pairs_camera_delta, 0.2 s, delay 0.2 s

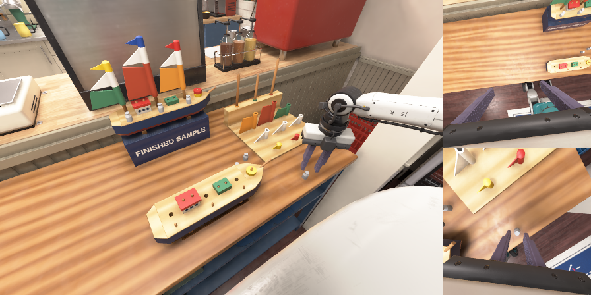R 312 67 641, 0 72 70, 98 15 -16, 35. L -422 -35 79, 0 72 70, 85 -37 38, 128. Base. Head -32 44. Camera 547, 0 -72 -69

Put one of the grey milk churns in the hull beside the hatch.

R: position x=+0 y=+3 z=+3 rotation rx=+0.0 ry=+0.4 rz=+0.3 | L: position x=+0 y=+0 z=+0 | head pan=+0.2 tilt=-0.1
